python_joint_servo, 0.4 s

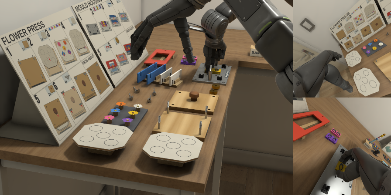R joints -47 130 41 112 79 -93 145, 458 -375 824, 0 0 -100, 1 -100 0, 29, tips 15 26 124, 23 70 125, 6 69 125, -10 43 56, -22 42 51. L joints 121 64 -75 107 83 -92 42, 499 307 1058, 0 0 -100, -100 0 0, 96, tips 15 12 123, 21 -106 124, 4 -106 125, -13 -107 122, -28 -104 102. Torso joints 175. Base. Camera 317 1259 1340, 21 -91 -37, -97 -23 3
right.servo_j([-0.817, 2.268, 0.723, 1.961, 1.388, -1.619, 2.532])
right.gripper.move(0.029)
right.move_thumb(0.015, 0.026, 0.124)
right.move_index(0.023, 0.070, 0.125)
right.move_middle(0.006, 0.069, 0.125)
right.move_ring(-0.010, 0.043, 0.056)
right.move_little(-0.022, 0.042, 0.051)
left.servo_j([2.104, 1.121, -1.317, 1.876, 1.451, -1.603, 0.737])
left.gripper.move(0.096)
left.move_thumb(0.015, 0.012, 0.123)
left.move_index(0.021, -0.106, 0.124)
left.move_middle(0.004, -0.106, 0.125)
left.move_ring(-0.013, -0.107, 0.122)
left.move_little(-0.028, -0.104, 0.102)
torso.move(0.175)
base.move(0.000, 0.000, 0.000)

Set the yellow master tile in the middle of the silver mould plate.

right.servo_j([-0.819, 2.269, 0.721, 1.960, 1.387, -1.616, 2.533])
right.gripper.move(0.034)
right.move_thumb(0.015, 0.023, 0.124)
right.move_index(0.023, 0.073, 0.125)
right.move_middle(0.006, 0.072, 0.125)
right.move_little(-0.022, 0.042, 0.050)
left.servo_j([2.104, 1.120, -1.317, 1.875, 1.451, -1.603, 0.737])
